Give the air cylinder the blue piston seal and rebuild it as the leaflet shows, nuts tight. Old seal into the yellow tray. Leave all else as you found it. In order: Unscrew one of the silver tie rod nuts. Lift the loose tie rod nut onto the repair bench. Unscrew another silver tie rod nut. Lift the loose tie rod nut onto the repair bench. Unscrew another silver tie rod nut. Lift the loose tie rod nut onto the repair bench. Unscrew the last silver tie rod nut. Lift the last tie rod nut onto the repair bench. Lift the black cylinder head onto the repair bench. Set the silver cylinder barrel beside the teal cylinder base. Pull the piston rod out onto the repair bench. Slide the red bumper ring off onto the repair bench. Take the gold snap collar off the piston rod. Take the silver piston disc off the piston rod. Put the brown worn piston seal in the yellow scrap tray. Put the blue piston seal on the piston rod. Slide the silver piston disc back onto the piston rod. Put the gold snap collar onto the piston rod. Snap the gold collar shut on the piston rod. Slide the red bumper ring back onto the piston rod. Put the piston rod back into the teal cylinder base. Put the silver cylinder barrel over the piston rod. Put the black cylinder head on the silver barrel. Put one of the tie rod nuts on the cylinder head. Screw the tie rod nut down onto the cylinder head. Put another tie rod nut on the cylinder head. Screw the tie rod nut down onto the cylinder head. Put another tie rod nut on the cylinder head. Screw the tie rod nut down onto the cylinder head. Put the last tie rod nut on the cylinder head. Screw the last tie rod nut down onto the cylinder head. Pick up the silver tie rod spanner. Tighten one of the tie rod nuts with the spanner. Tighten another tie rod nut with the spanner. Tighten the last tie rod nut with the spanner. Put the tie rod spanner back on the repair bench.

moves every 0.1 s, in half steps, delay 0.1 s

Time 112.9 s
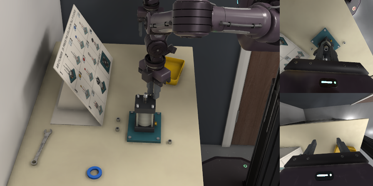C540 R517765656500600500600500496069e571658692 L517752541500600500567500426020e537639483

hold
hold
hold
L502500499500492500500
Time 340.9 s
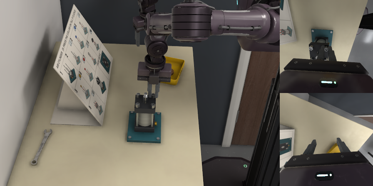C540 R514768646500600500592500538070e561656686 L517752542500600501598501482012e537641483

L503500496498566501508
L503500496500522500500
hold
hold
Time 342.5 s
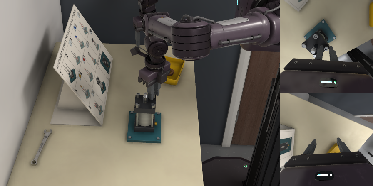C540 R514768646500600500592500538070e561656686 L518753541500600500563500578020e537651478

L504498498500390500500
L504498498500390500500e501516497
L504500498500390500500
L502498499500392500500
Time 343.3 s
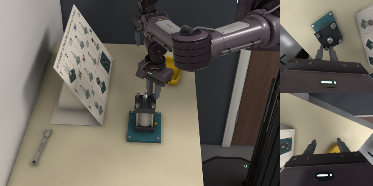C540 R513768646500600500592500538070e561656686 L518753541500600500416500554020e538656475

L502498499500392500500e496490509
L504500498500398500480
L504500498500438500500
L502498499500480500500
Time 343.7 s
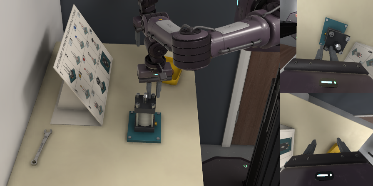C540 R514768646500600500592500538070e561656686 L518753541500600500403500476020e538657475

hold
L502498499500500500500
hold
hold
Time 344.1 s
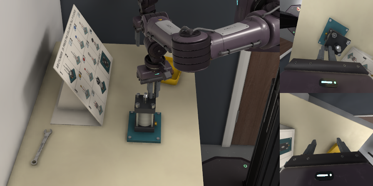C540 R514768646500600500592500538070e561656686 L517753541500600500406500467012e538657475

hold
L504498498500548500500e497486506
L504498498500598500500
L504498498500614500500
L504498500500614500500
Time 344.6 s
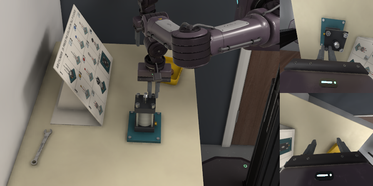C540 R514768646500600500592500538070e561656686 L517753541500600500401500514012e537655476

L504498500500614500500e497476511
L504498500500616500500
L504498500500616500500
L504498500500614500500e496478514
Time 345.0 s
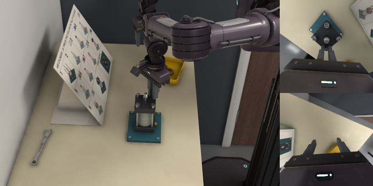C540 R513768646500600500592500538070e561656686 L517753541500600500448500585012e537651478

L504498500500614500500
L504500498500616500500
L504500498500616500500e498478513
L505500497500614500500
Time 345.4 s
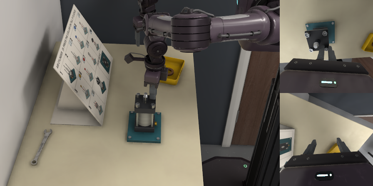C540 R514768646500600500592500538070e561656686 L517753541500600500533500595012e537646480

L505500497500614500500e498476517
L504500498500614500500e498486510
L504500498500616500500
L504500498500616500500e498504501
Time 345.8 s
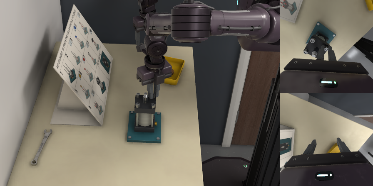C540 R514768646500600500592500538070e561656686 L517753541500600500594500535012e537641482

L504500498500614500500
L504500498500614500500e498502501
L504500498500614500500e498508496
L504500498500606500510
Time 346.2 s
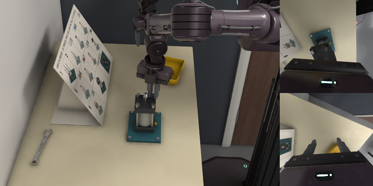C540 R514768646500600500592500538070e561656686 L517753541500600500587500450012e537641483

L504500498500566500508
L504500498500524500500
hold
hold
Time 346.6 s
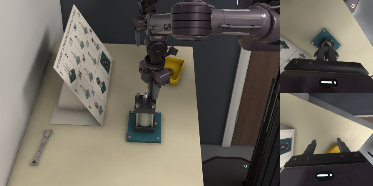C540 R514768646500600500592500538070e561656686 L518753541500600500560500420019e537640483

hold
hold
L502498499
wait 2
L500466496500488500500
L492434489500472500505
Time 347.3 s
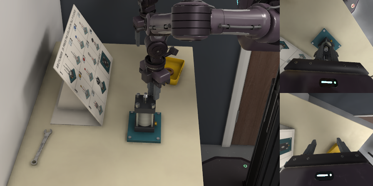C540 R514768646500600500592500538070e561656686 L518752541500600500561500421020e537640483

L469434467500452500500
L446452445500436500507
L431474435500436500500
L424492429500444500510
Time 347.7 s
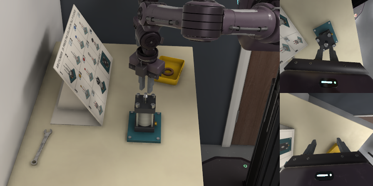C540 R514767646500600500592500538070e561656686 L509739533500600500587500450023e542636476

L424506429500448500500
L427510430500448500500e495534491
L429514429500446500500
L430518433498442501500
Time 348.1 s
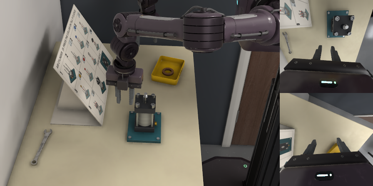C540 R514768646500600500592500538070e561656686 L491741517501600501599500490030e543641472

L444516446499438503500
L460512462499438503500
L480506479500460500500
hold
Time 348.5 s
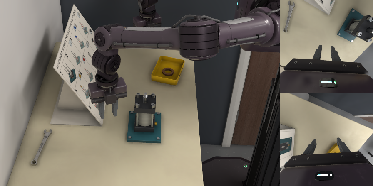C540 R513768646500600500592500538070e561656686 L480744507500600500594500534030e541646473

hold
hold
hold
hold
B500502498
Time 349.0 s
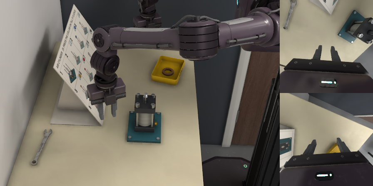C540 R514768646500600500592500538070e561656686 L480744506500600500593500536030e541647473

B501509493
B502518485
L502500495 B504527476
B505536469
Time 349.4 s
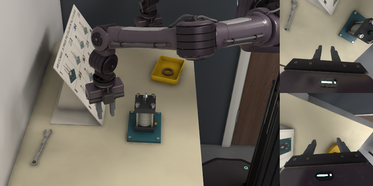C540 R515768645500600499593500536070e563656683 L478744507500600500594500534030e538647471

B506543464
B508549458
B509554454
B509558450
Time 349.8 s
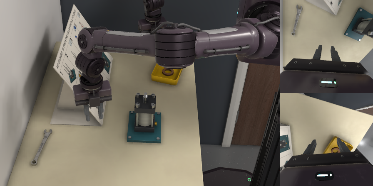C540 R520767638500600500597500526070e572656671 L467744504500600500597500523030e523647463

B509560448
B510561448
B510560448
B510558450
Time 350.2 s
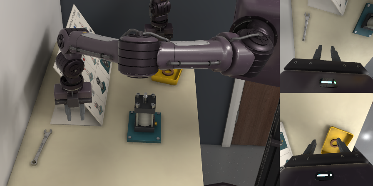C540 R526768627500600500600500510070e582656652 L453744503500600500600500508030e501647454

B509554454
B507549458
B506543463
B505535469
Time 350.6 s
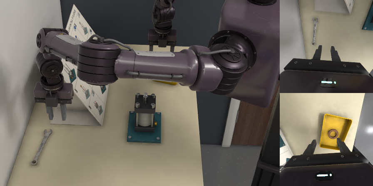C540 R529768616500600500600500495070e589656632 L439745504501600500600499493030e480647449

B504527476
B503519484
B501509492
hold
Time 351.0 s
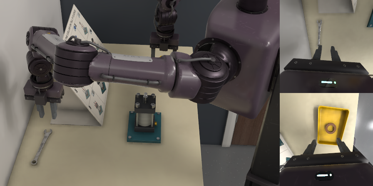C540 R530767610500600500599500488070e592656622 L432745506501600500599499485030e469647447

hold
hold
L501498497501500502500
hold
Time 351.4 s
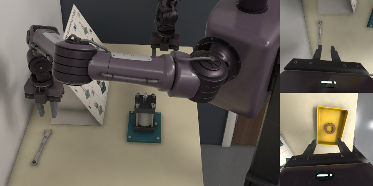C540 R531768611500600500599500487070e592656622 L432744507500600500599500485030e468647447

hold
hold
hold
L502502499
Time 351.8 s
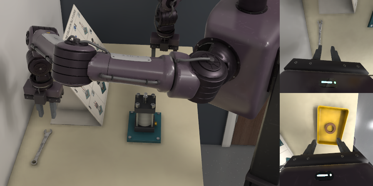C540 R530768611500600500599500487070e592656622 L432745506500600501599500485030e468647447

L494524501
L485548501
L479568502
L473576505
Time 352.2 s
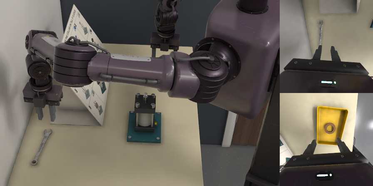C540 R531767611500600500599500487070e592656622 L430750507500600500599500485030e468650449

L472580503
L475576504
L480568504e505562543
L481556503
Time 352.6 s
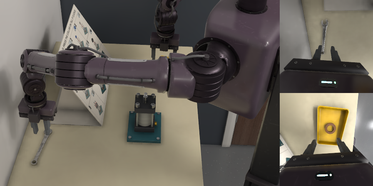C540 R530768611500600500599500487070e592656622 L423768508500600500599500485030e467661458

L490532498
L499508498
hold
hold
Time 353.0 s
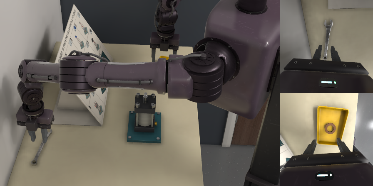C540 R530768611500600500599500487070e592656622 L421776509500600500599500485030e468668463

hold
L502522499
L501546497
L502546499
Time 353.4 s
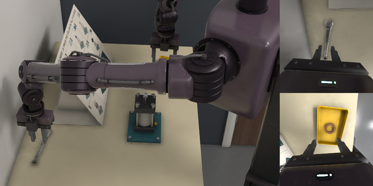C540 R531767611500600500599500487070e592656622 L421778509500600501599500485030e468669464

L502532499
L504516498
hold
hold
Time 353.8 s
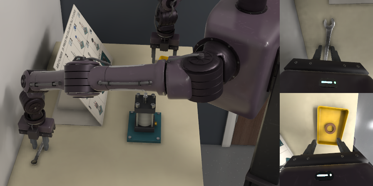C540 R531768611500600500599500487070e592656622 L420786509500600500599500485030e470675467

L504498498500500500470
hold
hold
L503498496
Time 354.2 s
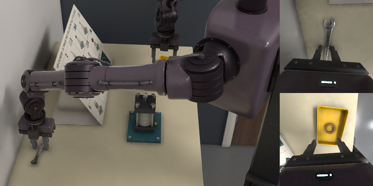C540 R531768611500600500599500487070e592656622 L421786509500600500599500485027e470675467

hold
hold
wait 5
L504498495
hold
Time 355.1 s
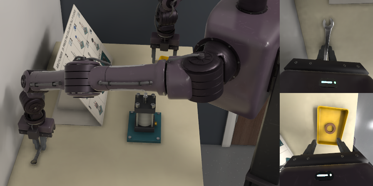C540 R531768611500600500599500487070e592656622 L420785509500600500599500485012e470675467

hold
hold
L504468498500490500500
L504436500500474500500
L512414501500452500500
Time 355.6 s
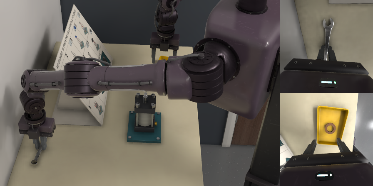C540 R531768611500600500599500487070e592656622 L421783509500600500599500488012e469673465

L522406504500434500500
L530408509500426500500
L538414516501424497500
L547424520501424497500e497472486
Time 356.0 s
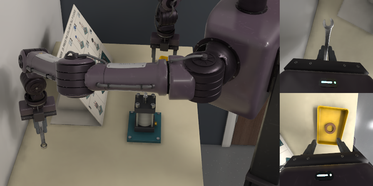C540 R531767611500600500599500487070e592656622 L424764510499600501594501533012e467664456

L554430526499424498500e500458496
L561436529500424500500e503446505
L569444531500424500500e504452512
L574450533499422498500e505460513
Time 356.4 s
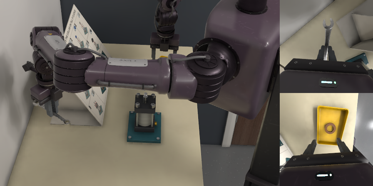C540 R531768611500600500599500487070e592656622 L436748516499600501560500580012e467654452

L577458534501422497500e506466520
L578462536501424497500e507466526
L580468537499424498500e508466532
L582474536500424500500e508474536
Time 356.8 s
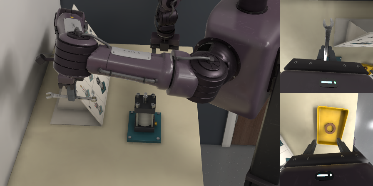C540 R531768611500600500599500487070e592656622 L452739524500600501506499600012e469646455

L583478537500424500500e509476538
L581480538502422499500e508486541
L579486537501422497500e511486546
L577490534501422497500e512490548
